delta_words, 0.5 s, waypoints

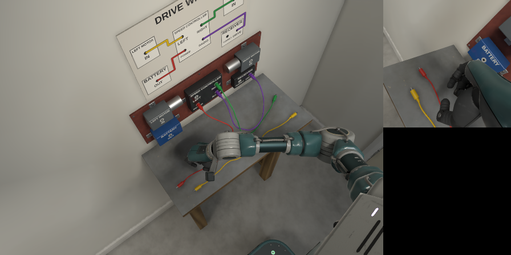R -85 1003 347, 1 99 -13, -91 6 40, 11, tips 17 28 106, 18 66 107, 6 43 75, -10 40 66, -21 39 60. Base. Camera 1112, -10 89 45, 99 12 0

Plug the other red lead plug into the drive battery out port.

R left 57 down 83 near 10 tipnear 15 cw 22 tipleft 15 open 1t500499500i499501500m500500500r500500500l500500500 B500500500
